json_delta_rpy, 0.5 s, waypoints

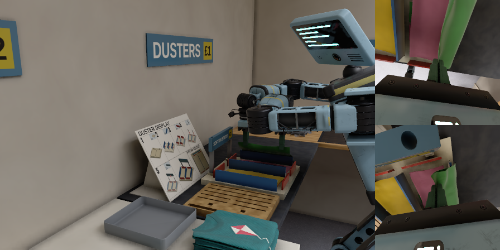R 547 -58 125, 1 -4 -100, 0 -100 4, 2. L 374 -60 126, 0 -5 -100, 1 -100 5, 2. Base. Camera 74 1418 551, 46 -86 -21, -88 -47 -1

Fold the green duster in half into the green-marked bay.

{"right": {"position": {"x": 0.1, "y": 32.1, "z": -25.7}, "rotation": {"roll": -3.2, "pitch": -0.1, "yaw": 0.0}, "grip": 0.00}, "left": {"position": {"x": -0.6, "y": 31.9, "z": -27.0}, "rotation": {"roll": -3.0, "pitch": 0.1, "yaw": -0.1}, "grip": 0.00}, "base": {"forward": 0.1, "left": -0.3, "turn_left": 0.0}}
